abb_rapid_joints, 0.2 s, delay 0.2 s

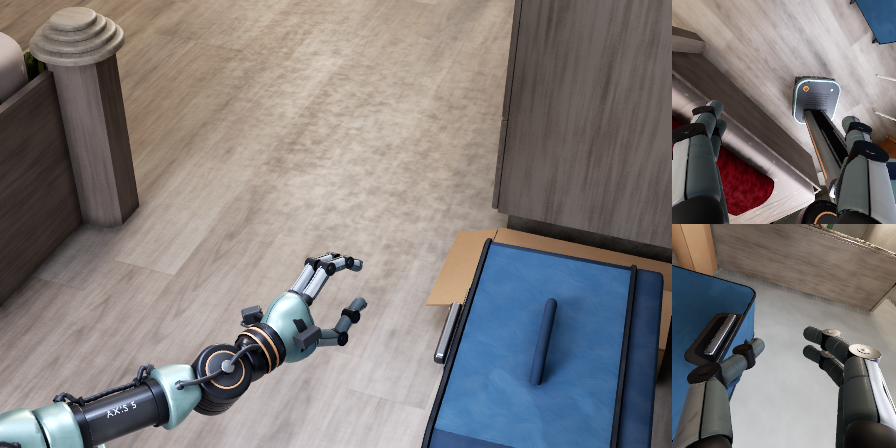R joints -19 43 105 -19 14 40, 546 -330 862, 93 38 -1, -11 29 95, 43, tips 0 -31 145, 12 29 146, -12 29 146. L joints 19 147 126 -32 79 -71, 314 326 1155, 0 0 -100, 0 -100 0, 126, tips 0 75 145, 12 -74 147, -12 -74 147. Torso joints 614. Camera 128 -1213 1706, 33 73 -60, 91 -41 0
T_ROB_R: MoveAbsJ [-19.2,42.6,105.2,-18.9,13.9,40.3], vmax, fine, tool0;
T_ROB_R: g_MoveTo 42.8;
T_ROB_R: Set_thumb [0.0,-30.6,145.4];
T_ROB_R: Set_index [11.5,29.3,146.4];
T_ROB_R: Set_middle [-11.5,29.3,146.4];
T_ROB_L: MoveAbsJ [19.2,146.7,125.7,-31.9,78.9,-70.9], vmax, fine, tool0;
T_ROB_L: g_MoveTo 126.1;
T_ROB_L: Set_thumb [0.0,75.1,145.4];
T_ROB_L: Set_index [11.5,-74.1,146.5];
T_ROB_L: Set_middle [-11.5,-74.1,146.5];
Set_torso [613.5];

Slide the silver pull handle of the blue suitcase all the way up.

T_ROB_R: MoveAbsJ [-16.0,23.7,100.0,0.5,12.9,8.8], vmax, fine, tool0;
T_ROB_R: g_MoveTo 43.4;
T_ROB_R: Set_thumb [0.0,-30.9,145.4];
T_ROB_R: Set_index [11.5,29.7,146.5];
T_ROB_R: Set_middle [-11.5,29.7,146.5];
